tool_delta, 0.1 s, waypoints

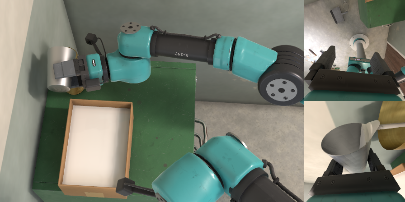R -223 1066 536, -98 -4 -22, -6 99 8, 63. L 54 888 163, 0 100 0, 45 0 89, 94. Camera 1285, 0 92 40, 100 -1 0

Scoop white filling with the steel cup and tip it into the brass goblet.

R518482499511509529490
